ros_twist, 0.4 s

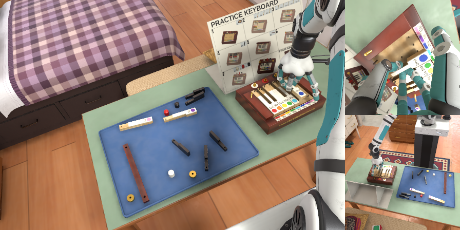R 567 -376 96, 2 -2 -100, -6 100 -2, 8, tips 0 -12 147, 93 -30 143, 8 10 147, -7 10 147, -93 -30 143. Base. Camera 46 195 826, 63 -14 -77, -36 -92 -13

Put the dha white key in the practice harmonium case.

twist: {linear: {x: -0.001, y: 0.000, z: -0.031}, angular: {x: -0.01, y: -0.10, z: 0.00}}
gripper: {position: 0.000}
thumb: {thumb_x: 0.000, thumb_y: 0.000, thumb_z: 0.000}
index: {index_x: 0.000, index_y: 0.000, index_z: 0.000}
middle: {middle_x: 0.000, middle_y: 0.000, middle_z: 0.000}
ring: {ring_x: 0.000, ring_y: 0.000, ring_z: 0.000}
little: {little_x: 0.000, little_y: 0.000, little_z: 0.000}
cmd_vel: {linear: {x: 0.000, y: 0.000}, angular: {z: 0.000}}
